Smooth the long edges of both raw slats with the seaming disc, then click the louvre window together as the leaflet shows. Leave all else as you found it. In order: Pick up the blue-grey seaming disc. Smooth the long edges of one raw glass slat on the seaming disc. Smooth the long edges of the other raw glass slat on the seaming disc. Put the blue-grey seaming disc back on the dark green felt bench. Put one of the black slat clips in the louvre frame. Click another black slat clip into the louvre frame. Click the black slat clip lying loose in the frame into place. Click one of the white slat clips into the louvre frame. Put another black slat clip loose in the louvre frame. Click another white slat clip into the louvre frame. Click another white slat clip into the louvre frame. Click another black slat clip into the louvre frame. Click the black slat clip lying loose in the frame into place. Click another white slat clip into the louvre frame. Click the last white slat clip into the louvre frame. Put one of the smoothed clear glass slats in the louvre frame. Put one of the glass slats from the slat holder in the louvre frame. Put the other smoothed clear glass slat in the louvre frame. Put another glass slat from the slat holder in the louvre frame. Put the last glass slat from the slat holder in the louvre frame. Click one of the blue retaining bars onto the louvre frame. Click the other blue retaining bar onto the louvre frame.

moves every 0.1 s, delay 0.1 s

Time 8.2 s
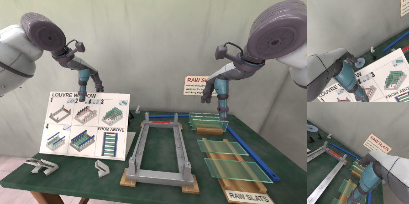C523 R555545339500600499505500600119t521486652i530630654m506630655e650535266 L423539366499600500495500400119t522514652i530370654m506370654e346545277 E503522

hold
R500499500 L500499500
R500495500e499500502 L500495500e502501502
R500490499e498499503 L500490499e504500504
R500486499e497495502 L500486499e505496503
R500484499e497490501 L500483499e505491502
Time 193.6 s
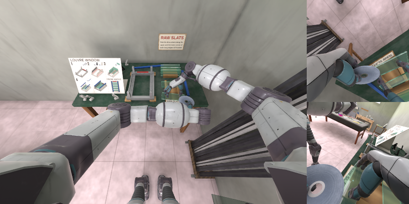C554 R539671388500598480401498488088t525503653i533612655m509611653e613590313 L567666362510524597495403524000t520454653i534435655m510436652e455620312 E500554

L488501503483501497500
L485501504483501496500
L486502504483500497500
L487502504483499497500
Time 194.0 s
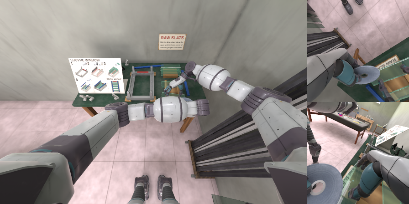C554 R539671388500598480401498488088t525503653i533612655m509610652e614590313 L563666362512544589491411545000t520454653i534435655m510436652e449619312 E500554

L488502504482500497500
L487502502483500497500
L491498488489500498500
L497495473
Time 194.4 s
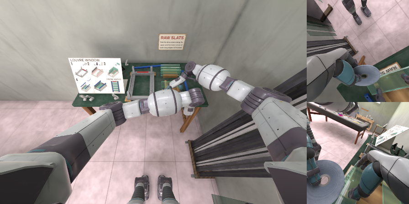C555 R539671388500598480401498488088t526503653i533612655m510610652e613590312 L558666360514561578487423562000t520454653i534435655m510436652e443619312 E500554

L501494463
L500495465499500502500
L493506479499504504500
L485519495499509507500
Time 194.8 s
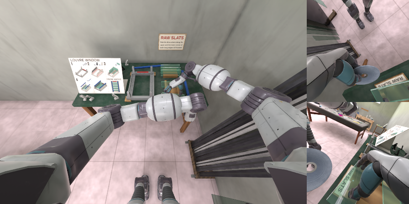C554 R539671388500598480401498488088t525503653i533612655m509610652e613590313 L557663346514562577489423563000t520454653i534435655m510436652e442622310 E500554

L478530505499512509500
L477531507499513510500
L476533507499513511500
L478530507499513510500
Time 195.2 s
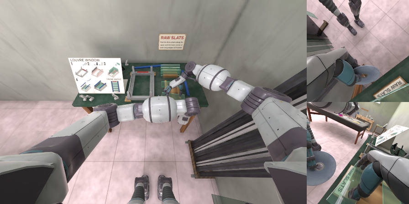C554 R539671388500598480401498488088t525503653i533612655m510610653e613590313 L548675346520565574512424564000t520454653i534435655m510436652e435620311 E500554

L485521505499508506500
hold
hold
L501502502499500501500
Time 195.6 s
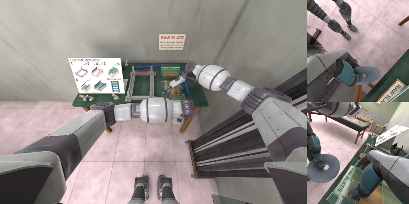C554 R539671388500598480401498488088t525503653i533612655m510610653e614590313 L544680347522566572520425563000t520454653i534435655m510436652e433619312 E500554

hold
R504524496497500502500 L498501503t506473489m497517489
R503513499497506502500e504504494 L486493500501500499500t506475490i497512495m497516490
R503501503498512502500t496501500m500502502e514499490 L471485498503500499500t506476491i497511495m497515491
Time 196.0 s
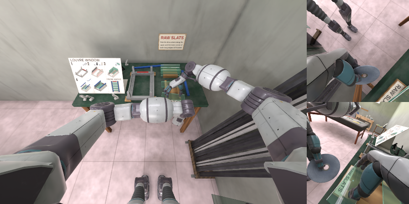C555 R539671387500598479400498491088t523503653i533612655m510611653e614590312 L541679346522566572521425563000t520454653i534435655m509436652e430619311 E500554

R502495502504514501500t498500500i500501500 L461479496504500499500t506477492i497510496
R499492498511512499500 L460478494504500499500t505478492m496515491
R498490493515510498500m499500500 L460478492504500499500
R498495490515510497500 L461482490504500499500t504479492
